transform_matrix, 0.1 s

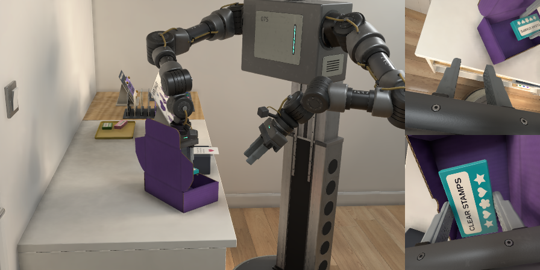R 519 -46 105, -1 5 -100, 100 0 -1, 57. L 464 210 204, 47 -47 -75, -58 -80 14, 34. Base. Camera 1521 1223 745, -62 -72 -31, -76 65 1
right matrix: -0.002 1.000 -0.005 0.519 0.998 0.002 0.055 -0.046 0.055 -0.005 -0.998 0.105; gripper: 0.057
left matrix: 0.668 -0.580 0.467 0.464 -0.371 -0.803 -0.466 0.210 0.645 0.138 -0.752 0.204; gripper: 0.034
base: 0.000 0.000 0.000

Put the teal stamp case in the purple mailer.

right matrix: -0.002 1.000 -0.006 0.517 0.999 0.002 0.052 -0.047 0.052 -0.006 -0.999 0.059; gripper: 0.053
left matrix: 0.668 -0.580 0.466 0.464 -0.371 -0.803 -0.467 0.211 0.645 0.139 -0.751 0.204
